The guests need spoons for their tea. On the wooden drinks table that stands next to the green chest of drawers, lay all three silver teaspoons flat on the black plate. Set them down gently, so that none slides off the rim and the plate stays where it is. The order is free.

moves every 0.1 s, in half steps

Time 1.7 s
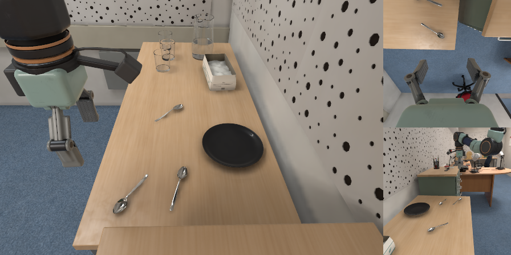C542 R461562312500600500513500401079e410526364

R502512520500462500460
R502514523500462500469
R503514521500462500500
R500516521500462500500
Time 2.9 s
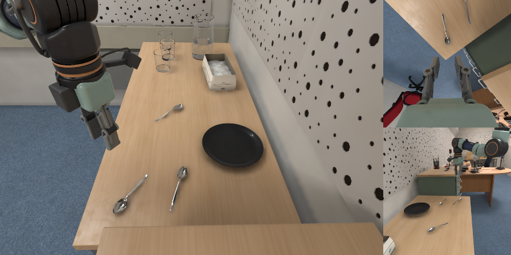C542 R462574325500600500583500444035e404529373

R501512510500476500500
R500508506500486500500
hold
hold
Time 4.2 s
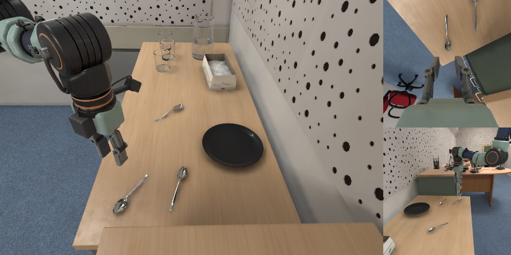C542 R462590327500600500589500454035e403540374

R501540499e500540500
R500538500e500540500
R500540500e499542501
R500540500e500542500
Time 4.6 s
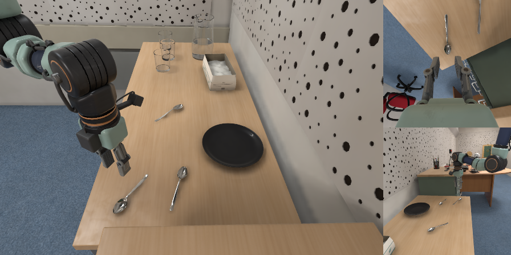C542 R462599327500600500589500454035e403549374

R500540500e500542500
R500540500e500542500
R500542500e500544500
R500540500e500542500
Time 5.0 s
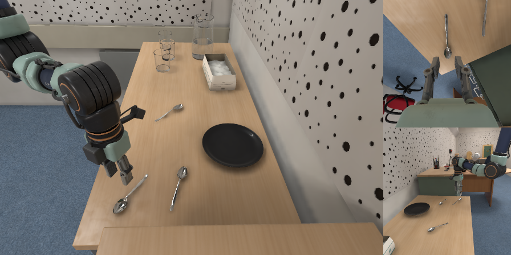C542 R462607327500600500589500454035e403558374

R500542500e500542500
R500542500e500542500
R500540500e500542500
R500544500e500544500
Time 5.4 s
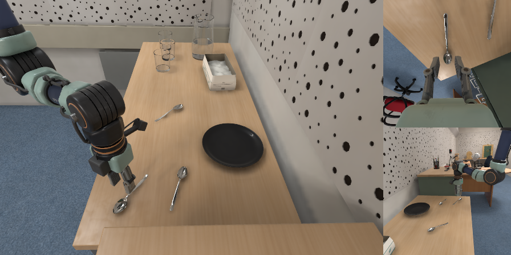C542 R462617327500600500589500454035e403568374

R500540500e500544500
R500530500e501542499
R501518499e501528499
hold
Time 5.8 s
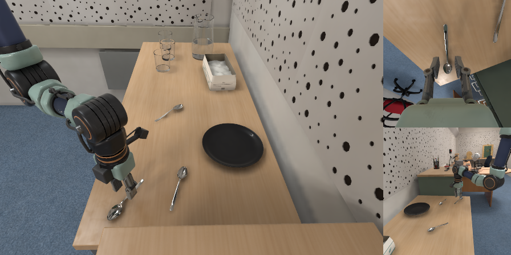C542 R462622327500600500589500454035e403576373

hold
hold
hold
R491476484
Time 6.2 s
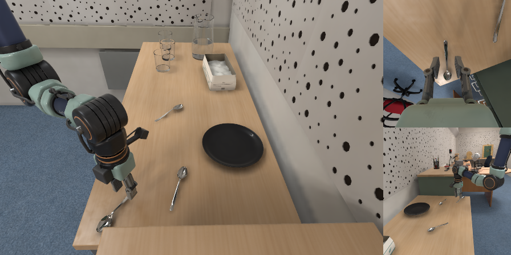C542 R462622327500600500589500454035e403576373

R483452469
R484448464
R487460474
R492478485
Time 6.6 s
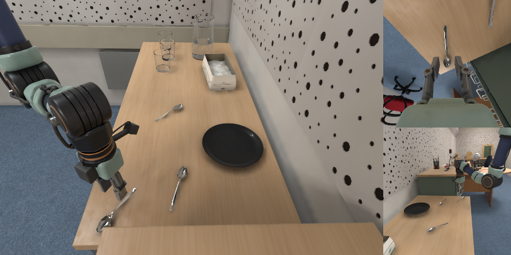C542 R459613320500600500589500454035e405575370

hold
hold
hold
R500502500
R500512500e500512500
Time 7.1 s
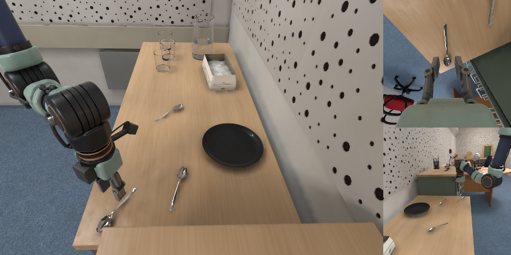C542 R459612320500600500589500454035e405575370

R500528500e500528500
R500540500e500540500
R500542500e500542500
R500538500e500540500
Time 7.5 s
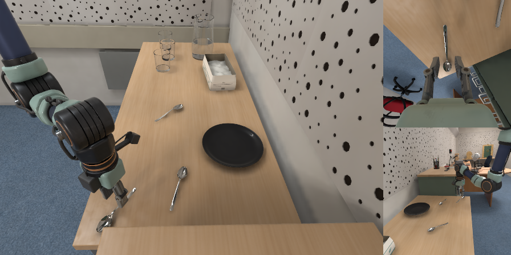C542 R459620320500600500589500454035e405582370

R500524500e500528500
hold
hold
hold
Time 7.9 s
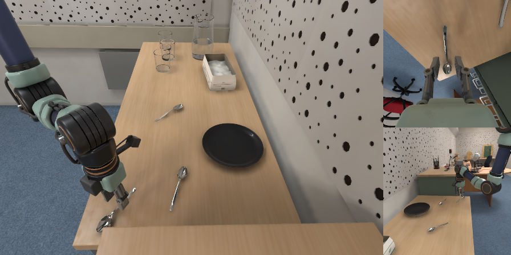C542 R459622320500600500589500454035e405586370

hold
R496518496
R493534493500498500500
R493536493
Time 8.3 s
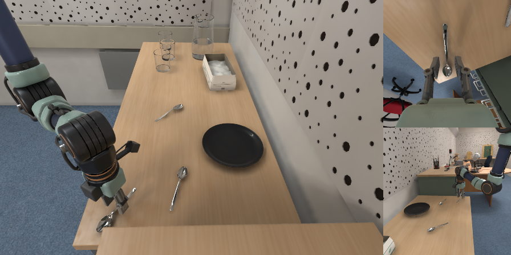C542 R458627319500600500589501455035e404586370

R496530496500500500492
R499520499
R500510500
hold
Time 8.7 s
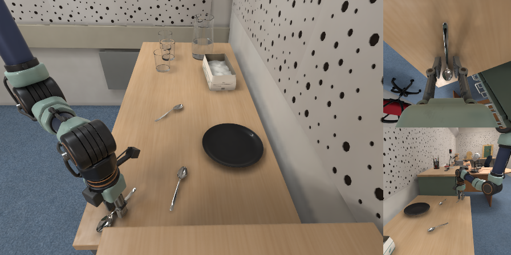C542 R458631318500600500589500455027e404586370

hold
R499500499500500500473
hold
R500500500
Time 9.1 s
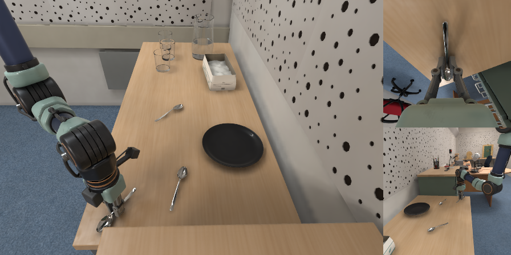C542 R457631318500600500589500455006e404586370

hold
hold
hold
R500498500
R500486500
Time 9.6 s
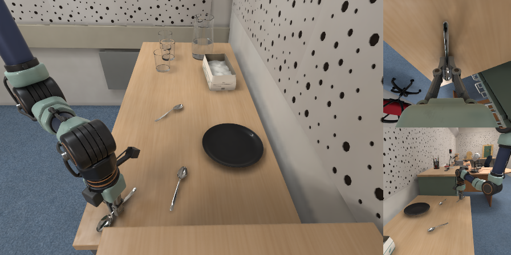C542 R457631318500600500589500455005e404586370

R500472500
R500460500
R500458500500500500500
R500472500
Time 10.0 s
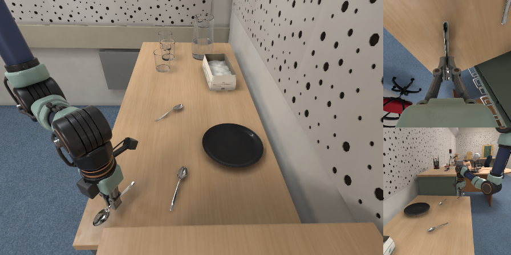C542 R457622318500600500589500455005e405586370

hold
hold
hold
R522494515500496500500
R546488534500490500500
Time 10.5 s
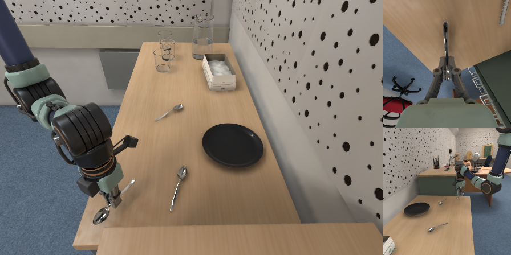C542 R459621319500600500590500456005e406586369

R571488552500488500500
R579492561501488499500
R584490564501486499500
R586488566501486499500
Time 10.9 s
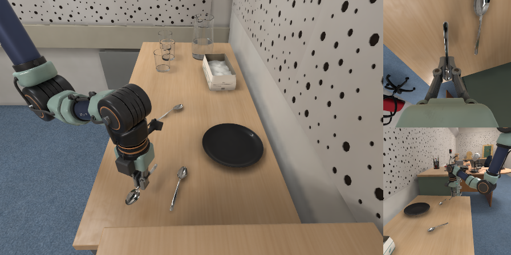C542 R473619330500600500593500464005e413584369

R586490566501486499500
R587494567501486499500
R586498566501488499500
R587500564501488499500
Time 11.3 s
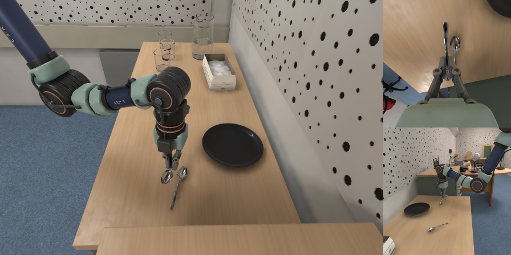C542 R494618346499600500597501474005e425580370

R587500564500486497500
R586500566500486497500
R586502566501486499500
R586504566501486499500
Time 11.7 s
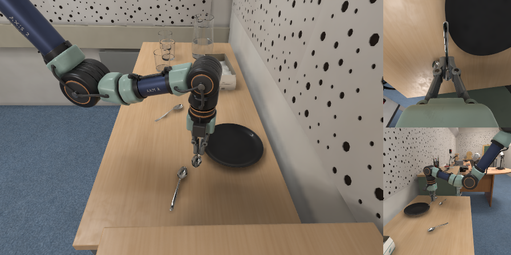C542 R510618358499600500599501483005e439574374

R583508563500486497500
R575514557500488497500
R557522543501490499500
R538528528501492499500
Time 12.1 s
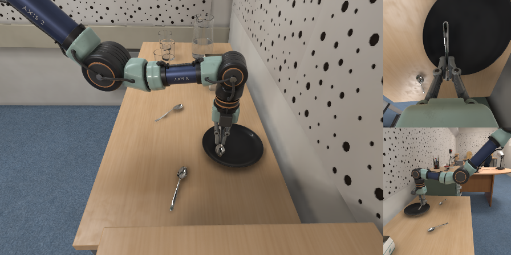C542 R528621372499600500600501494005e452564378

R518534511
R505534503500498497500
R501526499
R500518500
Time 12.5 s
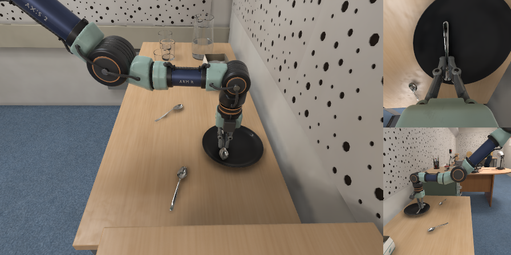C542 R530628374500600500600500496005e454562378

hold
R500504500500500500510
hold
hold
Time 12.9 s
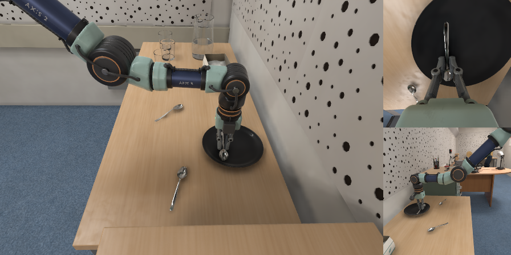C542 R530629374500600500600500496015e454562378

hold
hold
hold
R500480500
R497458497
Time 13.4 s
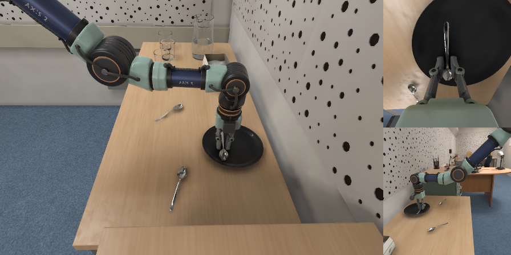C542 R530627374500600500600500496016e454562378

R483454481500504500500
R465462461500506500519
R448476442501508501500
R437486430500508503500
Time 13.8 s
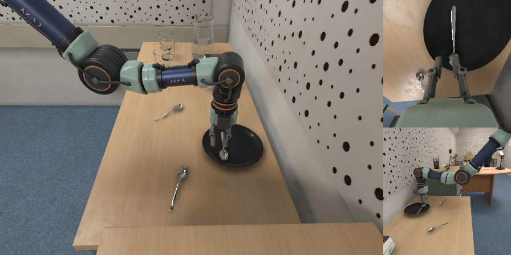C542 R524619367501600500600499492029e448568375

R432492424499508501500
R429496424499508501500
R431500423500510503500
R432504421500510503500
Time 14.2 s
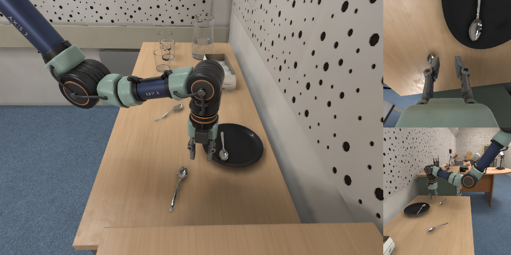C542 R509618350501600500599499486035e437575370

R435506427500508500500
R438508434500508500500
R450514448500508503500
R468518464
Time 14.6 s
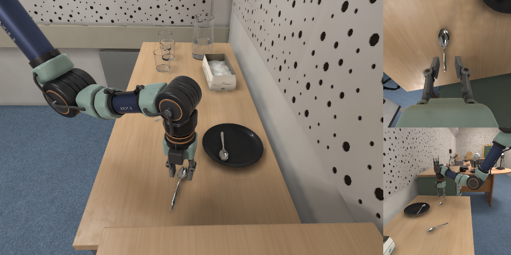C542 R497619337501600501598500480035e428578366

R483518481499502501500
R493518493
hold
hold
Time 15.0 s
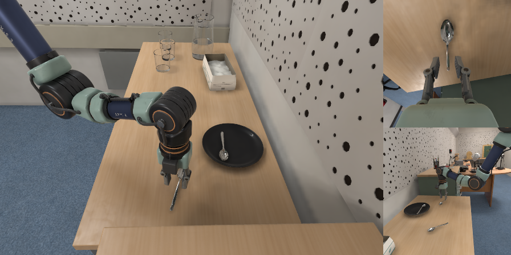C542 R495623334500600500598500479035e427579366

hold
hold
R504518510
R508532517
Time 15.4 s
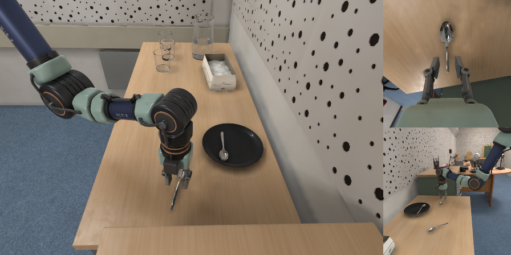C542 R495624335500600500598500479035e426579366

R506536519
R504530510500500500492
R501520504
R501508501
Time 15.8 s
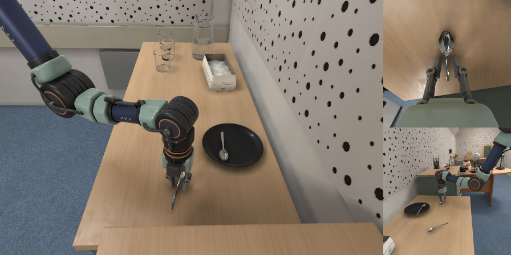C542 R496630337499600500598501479027e426579367

hold
hold
R500498500500500500473
hold
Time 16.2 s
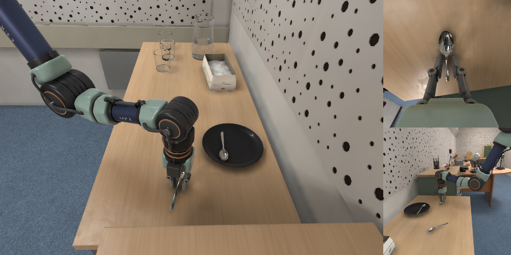C542 R496631338500600500598500479022e426579367

hold
hold
hold
hold
R500498500
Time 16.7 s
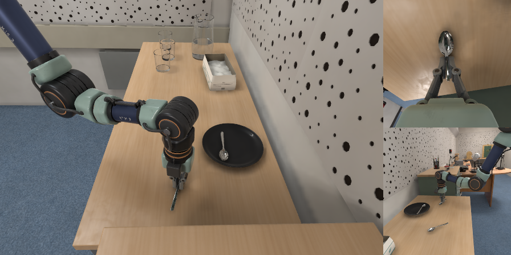C542 R496631337500600500598500479005e426579367

R500488500
R500474500
R501460499
R500456500500500500500
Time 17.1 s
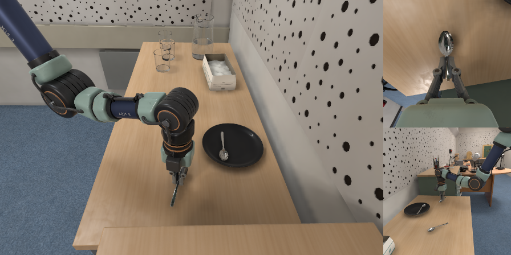C542 R496624337500600500598500479005e427579367

R500472500
R499490501
hold
hold
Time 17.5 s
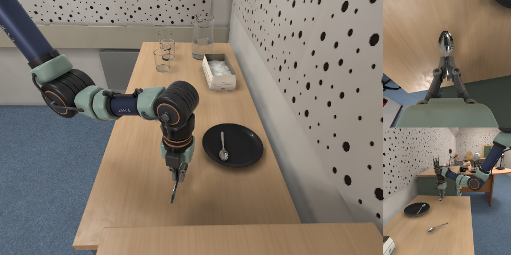C542 R496622338500600500598500479005e427579367

R520490520500496500500
R543480542500492500500
R565480563500490500500
R574488573500488500500
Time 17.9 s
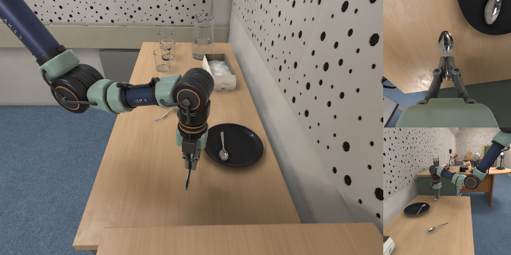C542 R506618347499600499599501485005e433576369

R578494578501488499500
R583496581501488499500
R582500580501488499500
R579504579501486499500
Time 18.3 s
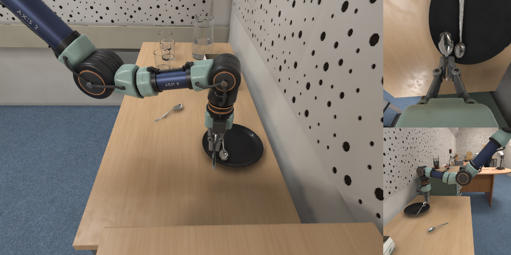C542 R523618365499600500600501494005e446568374

R575508575500486497500
R570512569500488497500
R552522552501490499500
R536530535501492499500
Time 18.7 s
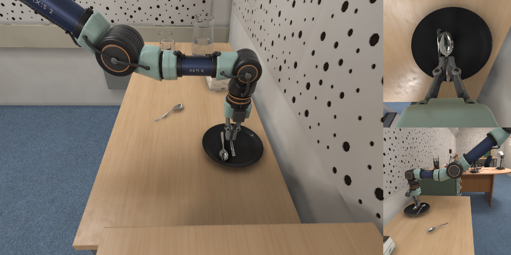C542 R536622378499600500600501503005e460556380

R516534515
R505532503
R500526497
R500518497
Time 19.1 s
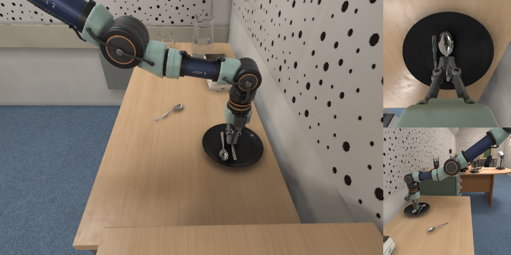C542 R537628379499600500600501504005e464551381

R500510500
R500504500500500500510
hold
hold
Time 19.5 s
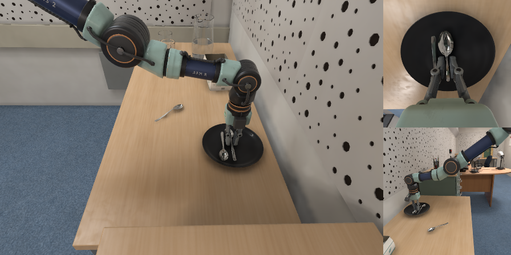C542 R538629379499600500600501504012e464550381

hold
hold
hold
R500480500
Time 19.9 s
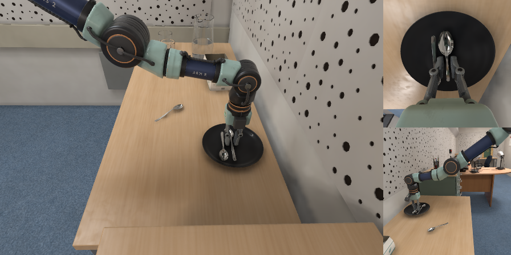C542 R537629379499600500600501504016e464550380

R497458503500502500500
R476454516500512500500
R453462531500522500519
R428476546500530500500
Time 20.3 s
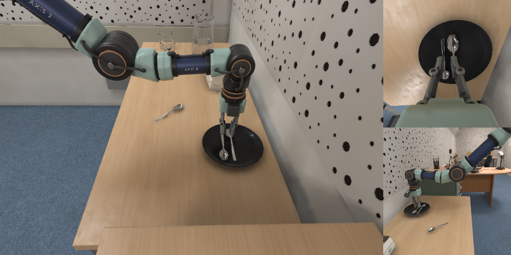C542 R531619383501600500600499493020e456560382

R415484555500534500500
R409492560500534503500
R407496561500534503500
R409498563501534501500
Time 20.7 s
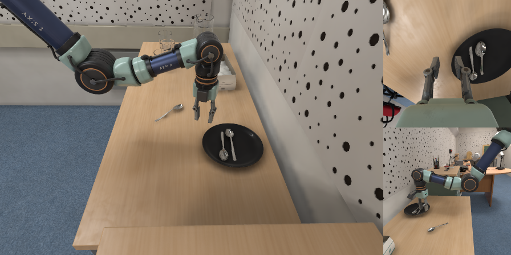C542 R512617396501600499595499468035e439574387

R409502560501534501500
R407502561501536504500
R409504560501536504500
R413506559501536501500
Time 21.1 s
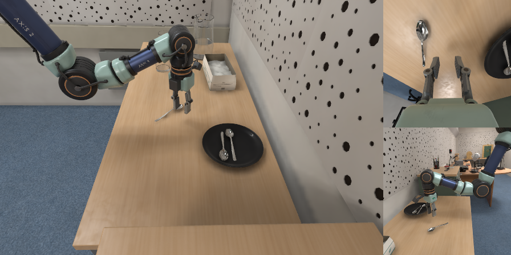C542 R493618409501600500583499445035e423581390

R419510554501534501500
R435514542501528501500
R456516529501522501500
R478518514501514501500
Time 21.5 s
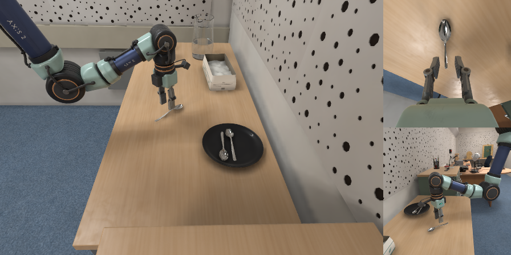C542 R480621417501600500571499430035e413585390

R494518505
R500512503
hold
R500500500
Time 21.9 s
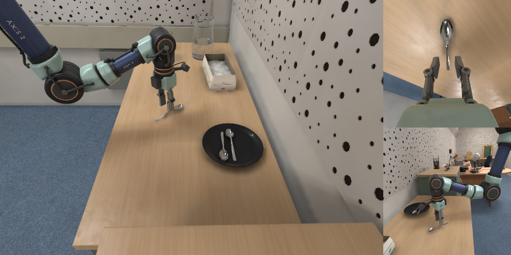C542 R480623417500600500571500429035e411585390

hold
R501502501
R507516507
R515530514500498500500
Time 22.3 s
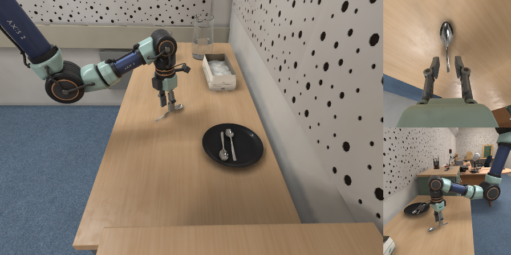C542 R481624418500600500571500429035e412585390

R513532512
R508528509500500500492
R503518503
R501508501
